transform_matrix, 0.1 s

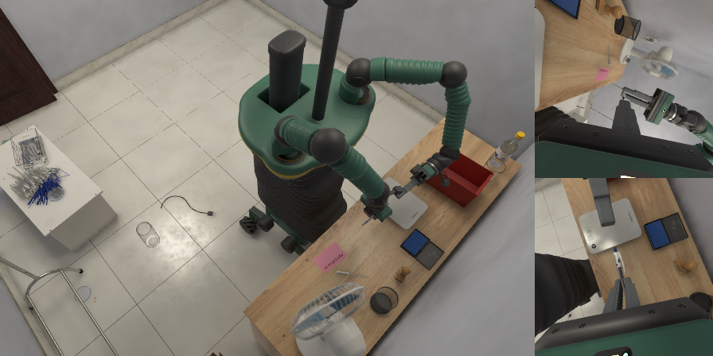R 420 -95 668, 5 26 -96, 98 -17 0, 8. L 440 27 694, -17 -95 -26, 14 -28 95, 0. Base. Camera 552 -802 1918, -37 37 -85, 72 70 -1
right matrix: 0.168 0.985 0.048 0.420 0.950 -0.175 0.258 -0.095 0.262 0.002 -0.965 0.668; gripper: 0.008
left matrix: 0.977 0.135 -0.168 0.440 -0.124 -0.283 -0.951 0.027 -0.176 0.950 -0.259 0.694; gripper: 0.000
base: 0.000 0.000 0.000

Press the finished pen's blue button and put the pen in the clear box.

right gripper: 0.000
left matrix: 0.977 0.135 -0.168 0.440 -0.124 -0.282 -0.951 0.027 -0.176 0.950 -0.259 0.694
